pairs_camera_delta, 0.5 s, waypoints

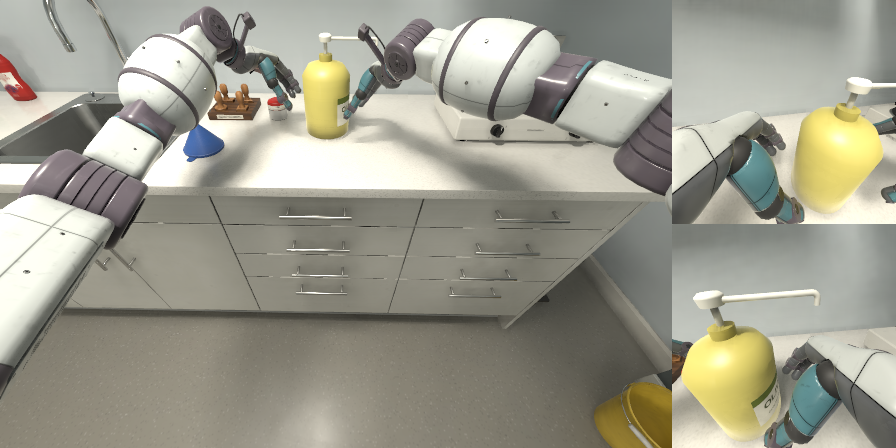R 54 -348 770, -54 44 72, 32 -68 66, 90, tips 21 2 153, 30 113 155, 6 113 155. L -134 -379 780, 58 60 55, -7 72 -70, 90, tips 21 -3 154, 30 -113 155, 6 -113 155. Base. Head 0 46. Camera 1319, 0 -69 -72

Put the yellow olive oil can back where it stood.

R: position x=-8 y=-3 z=+13 rotation rx=+0.5 ry=+0.2 rz=+0.2 grip=-1 thumb thumb_x=+0 thumb_y=+0 thumb_z=+0 index index_x=+0 index_y=+0 index_z=+0 middle middle_x=+0 middle_y=+0 middle_z=+0 | L: position x=+16 y=+2 z=+20 rotation rx=+0.6 ry=-1.1 rz=-0.2 thumb thumb_x=+0 thumb_y=+0 thumb_z=+0 index index_x=+0 index_y=+0 index_z=+0 middle middle_x=+0 middle_y=+0 middle_z=+0 | base forward=+0 left=+0 turn_left=+0.0 | head pan=+0.1 tilt=+0.0
